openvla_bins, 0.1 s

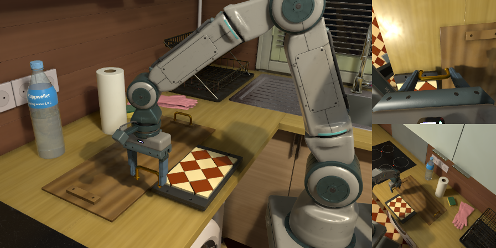R -96 128 841, -2 90 43, -87 -22 43, 78. Base. Camera 559, 2 -90 -43

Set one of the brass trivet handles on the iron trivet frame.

143 132 130 128 128 128 157 128 128 128
